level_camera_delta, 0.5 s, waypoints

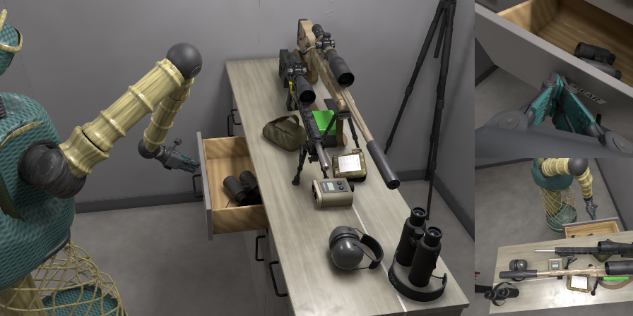R -196 1215 1590, 70 65 31, 40 0 -92, 0. Camera 2076, 0 59 81, 100 1 0

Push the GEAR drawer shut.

R630500517500500500501
